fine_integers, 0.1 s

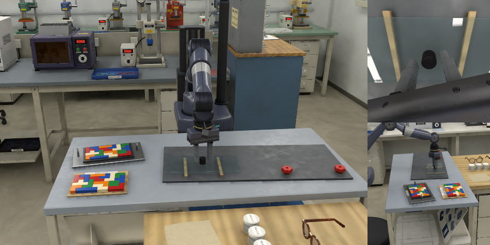R 671 -60 51, 0 1 -100, 22 -98 -1, 40. Base. Camera 1923 -259 716, -92 9 -38, 10 99 0
67148,-5974,5116,-31167,-3501,-17,3960,0,0,0

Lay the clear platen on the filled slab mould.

67147,-6023,4851,-31169,-3503,-28,3960,-7,17,0
